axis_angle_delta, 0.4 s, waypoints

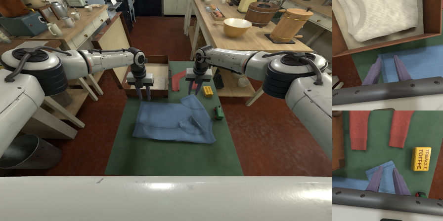R 642 -170 52, 10 -1 -100, -8 -100 1, 32. L 593 128 52, 0 0 -100, -9 -100 0, 40. Base. Head 0 55. Camera 142 0 562, 57 0 -82, 0 -100 0

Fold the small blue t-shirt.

right position: 0.1 -0.1 -3.7; rotation: 0.51 0.74 -0.45 0.8
left position: 0.3 0.0 -3.5; rotation: 0.14 -0.97 0.21 0.1
base: 0.0 0.0 0.0
